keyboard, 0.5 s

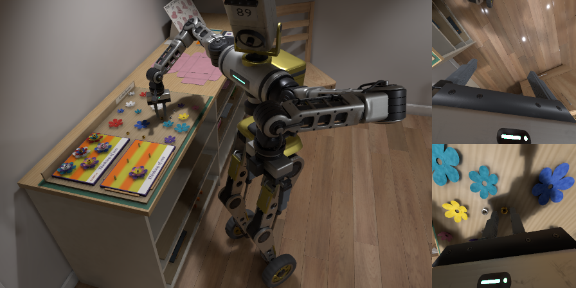R -311 906 1359, 0 100 -1, -97 -1 -23, 26. L 96 600 554, 0 100 0, 52 0 -86, 110. Base. Camera 949, -3 63 77, 100 4 0

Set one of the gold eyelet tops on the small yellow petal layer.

R> a1 f11 s1
